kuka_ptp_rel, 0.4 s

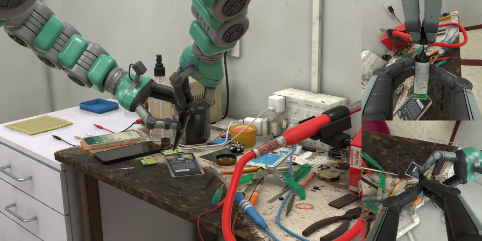R joints -23 13 19 17 11 18 -106, 749 -16 198, 24 58 -78, -15 81 56, 0, tips 0 -6 145, 12 6 146, -12 10 147. L joints -4 16 12 22 64 18 -64, 763 28 154, 36 -82 -45, -90 -17 -40, 25, tips 0 21 145, 12 -20 146, -12 -21 146. Camera -94 -848 505, 67 69 -28, 70 -71 -4

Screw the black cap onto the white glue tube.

R: PTP_REL {A1 -0.53, A2 0.26, A3 0.10, A4 -0.08, A5 0.34, A6 -0.18, A7 -0.23}
L: GRIP(10.2)
